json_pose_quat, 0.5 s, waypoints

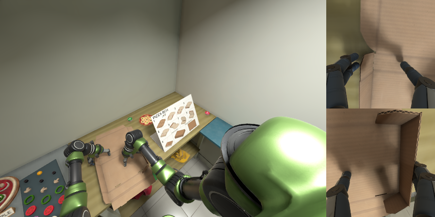R 539 -93 888, 2 -16 -99, 1 -99 16, 126, tips 0 -77 145, 12 74 146, -12 74 146. L 665 106 891, 12 2 -99, 1 -100 -2, 94, tips 0 54 146, 12 -57 147, -12 -56 147. Base. Head -33 41. Camera 101 -46 1699, 63 -41 -66, -54 -84 0
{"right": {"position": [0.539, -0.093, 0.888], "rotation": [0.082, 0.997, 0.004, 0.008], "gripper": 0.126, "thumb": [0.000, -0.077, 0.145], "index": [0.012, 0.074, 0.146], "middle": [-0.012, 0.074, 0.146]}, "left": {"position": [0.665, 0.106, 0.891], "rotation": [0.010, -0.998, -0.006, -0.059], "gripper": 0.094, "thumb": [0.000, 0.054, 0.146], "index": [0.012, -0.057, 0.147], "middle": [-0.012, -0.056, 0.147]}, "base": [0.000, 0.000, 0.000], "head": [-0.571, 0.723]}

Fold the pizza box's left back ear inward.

{"right": {"position": [0.535, -0.098, 0.870], "rotation": [0.121, 0.993, 0.007, 0.001], "gripper": 0.120, "thumb": [0.000, -0.063, 0.150], "index": [0.012, 0.071, 0.147], "middle": [-0.012, 0.071, 0.148]}, "left": {"position": [0.665, 0.040, 0.896], "rotation": [0.010, -0.998, -0.006, -0.062], "gripper": 0.100, "thumb": [0.000, 0.060, 0.146], "index": [0.012, -0.058, 0.147], "middle": [-0.012, -0.058, 0.147]}}
